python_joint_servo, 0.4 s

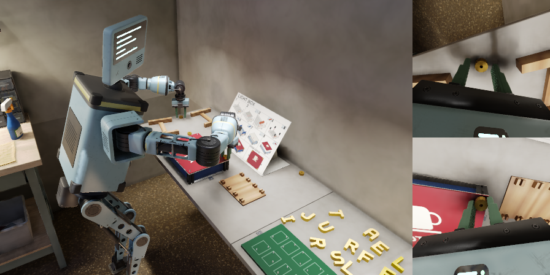R joints 108 51 -89 97 88 -89 -156, 516 -293 949, -1 -1 -100, 38 -93 0, 25. L joints 99 43 -85 70 -97 83 87, 595 343 878, 0 0 -100, 86 -51 0, 43. Torso joints 446. Base. Camera -266 -1352 1842, 46 73 -51, 85 -53 1
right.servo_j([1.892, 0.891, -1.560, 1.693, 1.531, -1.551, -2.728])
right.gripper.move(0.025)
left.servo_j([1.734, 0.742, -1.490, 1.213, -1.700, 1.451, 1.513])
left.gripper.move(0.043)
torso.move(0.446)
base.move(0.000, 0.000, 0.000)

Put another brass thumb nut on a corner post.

right.servo_j([1.890, 0.890, -1.561, 1.692, 1.530, -1.549, -2.728])
right.gripper.move(0.000)
left.servo_j([1.728, 0.740, -1.490, 1.209, -1.703, 1.443, 1.512])
